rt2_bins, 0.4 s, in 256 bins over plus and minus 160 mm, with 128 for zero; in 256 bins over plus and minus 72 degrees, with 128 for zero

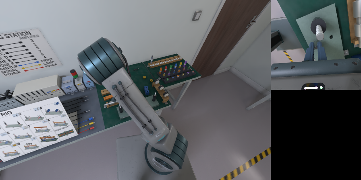R 381 134 53, 0 0 -100, 100 -4 0, 9. Base. Head -9 52. Camera -2 139 770, 61 -9 -78, -15 -99 0

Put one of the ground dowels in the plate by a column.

0 128 127 120 128 128 128 254 128 128 128 128 128
